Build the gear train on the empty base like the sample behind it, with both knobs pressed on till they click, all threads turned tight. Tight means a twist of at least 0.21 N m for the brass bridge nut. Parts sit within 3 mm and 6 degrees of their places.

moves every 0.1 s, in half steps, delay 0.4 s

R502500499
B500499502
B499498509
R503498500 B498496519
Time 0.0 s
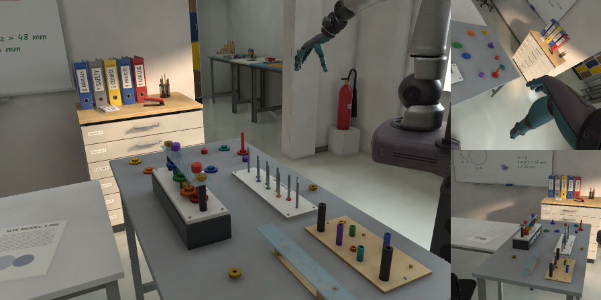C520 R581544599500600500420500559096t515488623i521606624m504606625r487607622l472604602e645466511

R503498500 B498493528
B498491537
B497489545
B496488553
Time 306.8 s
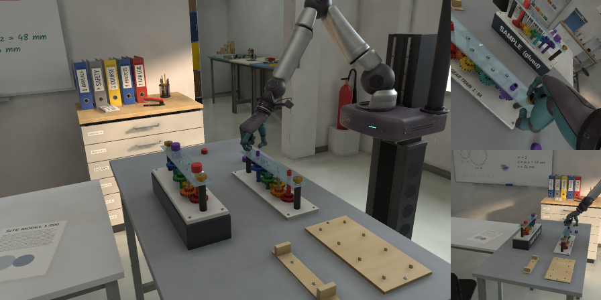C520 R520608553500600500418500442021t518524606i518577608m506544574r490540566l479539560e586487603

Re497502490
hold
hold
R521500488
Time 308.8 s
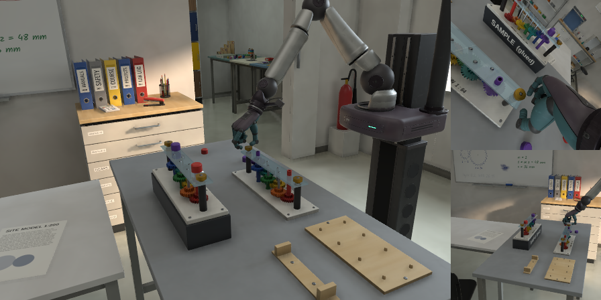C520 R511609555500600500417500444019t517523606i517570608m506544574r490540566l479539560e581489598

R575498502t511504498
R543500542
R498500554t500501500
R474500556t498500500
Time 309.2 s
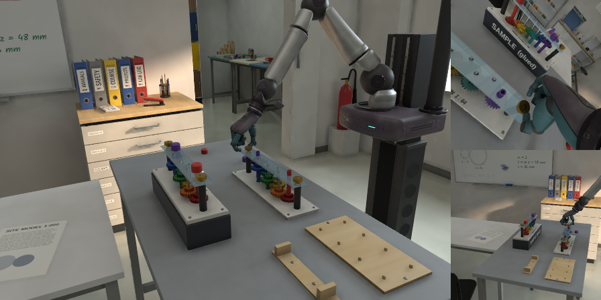C520 R516609549500600500417500444023t511520608i517571608m506544574r490540566l479539560e582487596

R466500560
R441500536t499499500
R431500490i499491498
R459498454
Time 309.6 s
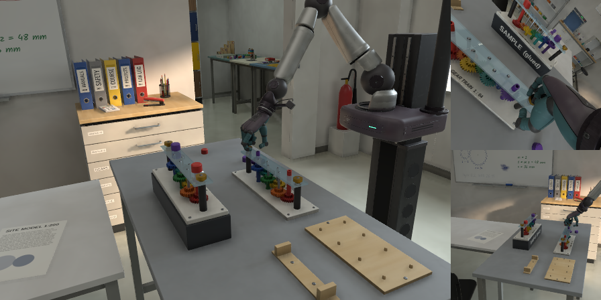C520 R522609551500600500418500443019t518524606i518571608m506544574r490540566l479539560e585487602

R505498446i500499500
R533498446
R541498443
R561498467t508502499
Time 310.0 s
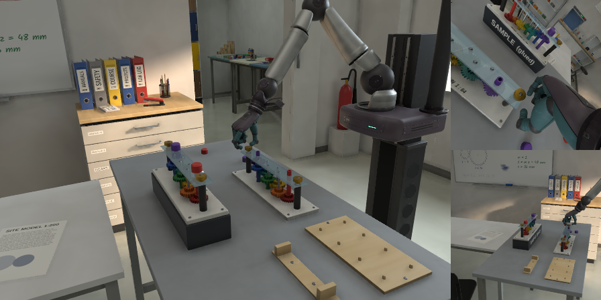C520 R511609555500600500417500444019t517523606i517570607m506544574r490540566l479539560e581489598

R575498502t511504498
R543500542t505503498
R498500554t500501500
R474500556
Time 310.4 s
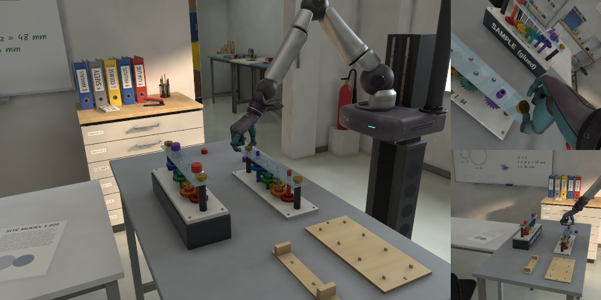C520 R516609548500600500417500444022t511519608i517570608m506544574r490540566l479539560e582487596

R463500562
R440498537t499499500
R430500494
R460498452i500496499
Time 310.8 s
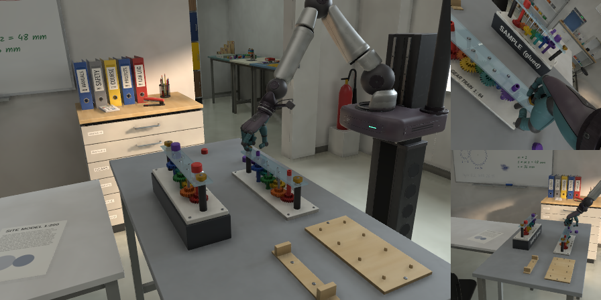C520 R522609551500600500418500443018t519524606i518570607m506544574r490540566l479539560e585487602

R506500445i500499500
R533498446
R539498441i500501500
R561498467t508501500
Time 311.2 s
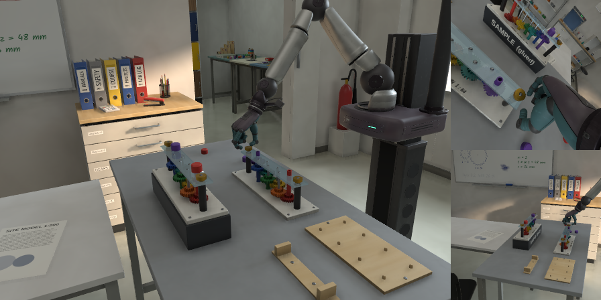C520 R511609555500600500418500443019t517523606i517570608m506544574r490540566l479539560e581489599

R578498503t512504499
R543500542
R498500554t500501499
R472500557t498500500
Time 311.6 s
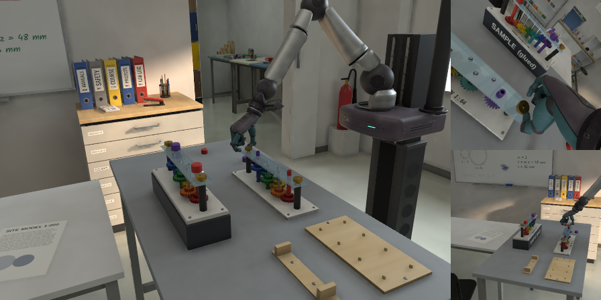C520 R516609549501600500417500444023t510519608i517570608m506544574r490540566l479539560e582488596

R465500561
R435498541
R407500510i497499501
R434500477i498494499
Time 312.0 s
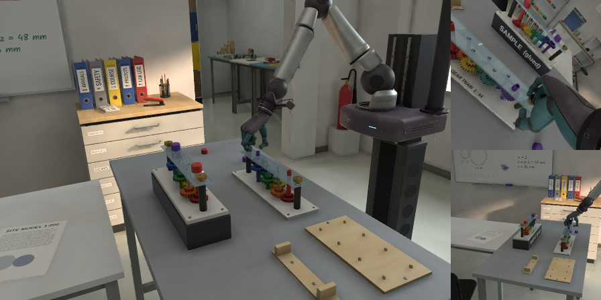C520 R522609551501600500418500442018t519524606i518570607m506544574r490540566l479539560e585487602

R468498474i500498500
Ri500499500
hold
hold
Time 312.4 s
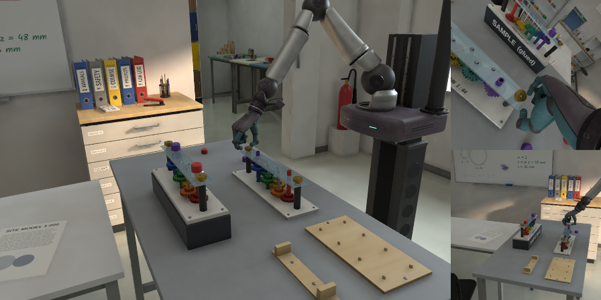C520 R511609556500600500418500443019t517523607i517571608m506544574r490540566l479539560e581490600

hold
hold
hold
hold
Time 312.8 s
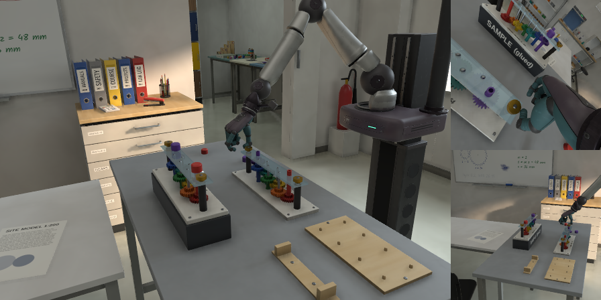C520 R509609553500600500417500444018t517524607i517570608m506544574r490540566l479539560e580490598

hold
R522500486
R541500471
R544498450
R542498441
R561500464t509501500
R578500500t513504498
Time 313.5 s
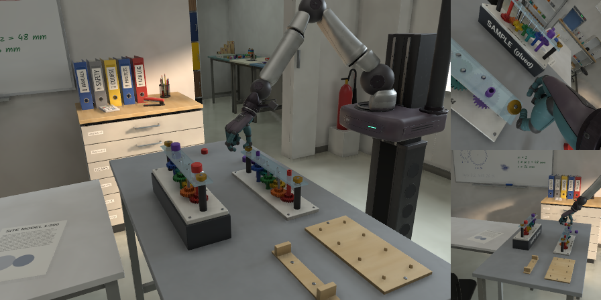C520 R510609552500600500417500444018t515524606i517570608m506544574r490540566l479539560e581489598

R543500542
R497498555t500501499
R472500557t498500500
R465500558
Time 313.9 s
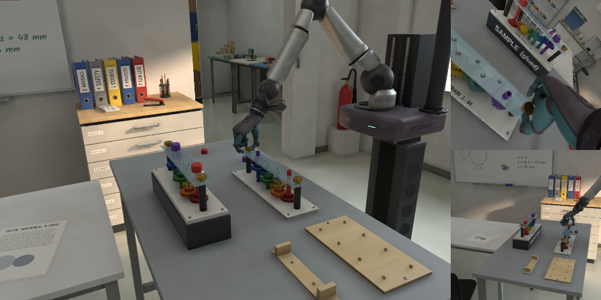C520 R519609546500600500418500443020t516522607i517570608m506544574r490540566l479539560e584487597

R440500537
R430500494i499491497
R459498454
R505498444i500499499
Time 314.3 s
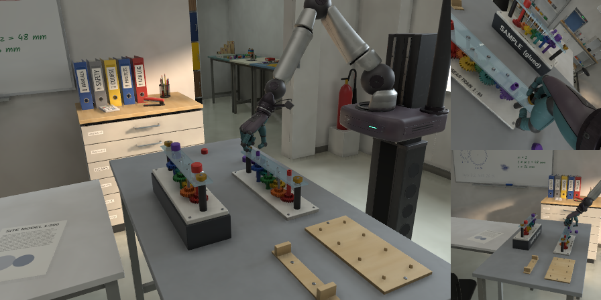C520 R521609552500600500419500442021t518524606i518576609m506544574r490540566l479539560e585488604

R533498443i500501500
R541498443i500501501
R561500467t509502500
R579500501t513504498
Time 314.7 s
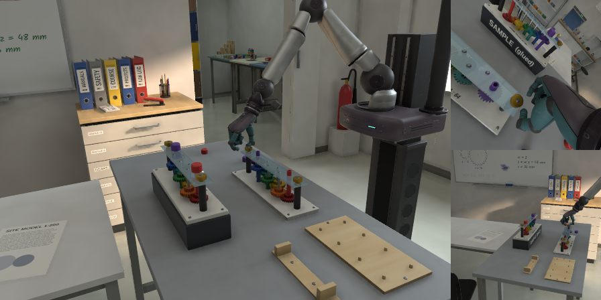C520 R511610553500600500418501443019t516523606i517570607m506544574r490540566l479539560e581489598

R543500539t508504498
R498498554t501500500
R472500557t498499500
R466500560
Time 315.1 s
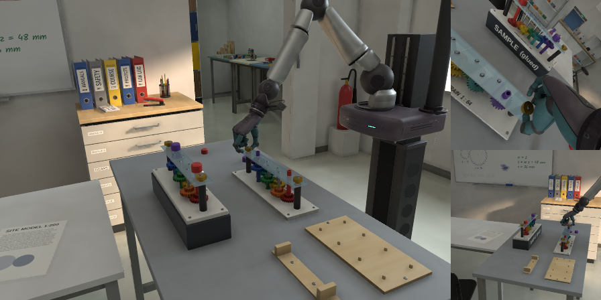C520 R519609547500600500418500443020t516522607i517571608m506544574r490540566l479539560e584487597

R443500535
R428500495i499491498e464512454
R459498454i500495498e468504440
R503498445i500499499
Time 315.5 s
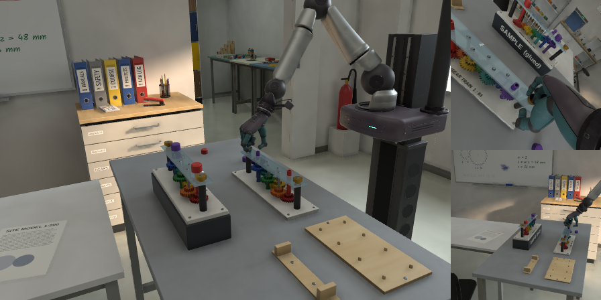C520 R521609553500600500418500442022t518523606i518577609m506544574r490540566l479539560e585488604

R533498446
R541498443
R564498467t509501501i500501501
R588500499t516501500
